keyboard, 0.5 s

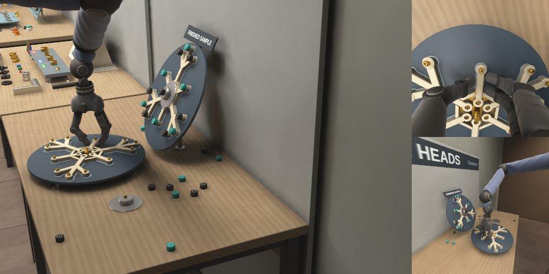R -405 765 1805, 5 100 0, 100 -5 -8, 19, tips 0 -22 175, 15 20 178, -15 19 178. Base. Camera 822, -1 39 92, 100 2 0

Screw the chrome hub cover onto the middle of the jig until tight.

> d11 r33 s18 e2 z26 thumb 0 -10 0 index 0 11 0 middle 0 11 0
